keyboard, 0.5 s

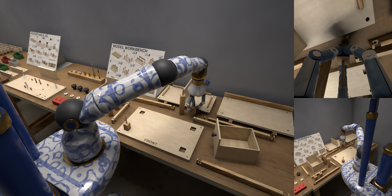R 233 640 834, -1 100 0, 15 0 -99, 20, tips 0 -10 146, 9 5 146, -29 17 148. Base. Camera 697, -3 56 83, 100 5 0

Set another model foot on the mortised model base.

> a16 r37 s79 q13 x15
